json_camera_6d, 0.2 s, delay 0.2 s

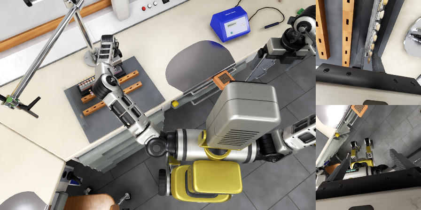R 399 -137 723, 0 40 92, 100 3 -1, 110. L -234 -216 1151, 0 41 91, -52 -78 34, 20. Base. Camera 1033, 0 -40 -92
{"right": {"position": [0.399, -0.137, 0.723], "rotation": [0.035, -0.915, 0.403, 0.999, 0.032, -0.014], "gripper": 0.110}, "left": {"position": [-0.234, -0.216, 1.151], "rotation": [-0.851, 0.479, -0.214, -0.525, -0.778, 0.344], "gripper": 0.020}, "base": [0.000, 0.000, 0.000]}

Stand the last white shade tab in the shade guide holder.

{"right": {"position": [0.399, -0.137, 0.723], "rotation": [0.035, -0.915, 0.403, 0.999, 0.032, -0.014], "gripper": 0.110}, "left": {"position": [-0.234, -0.219, 1.143], "rotation": [-0.851, 0.480, -0.213, -0.525, -0.778, 0.344], "gripper": 0.020}, "base": [0.000, 0.000, 0.000]}
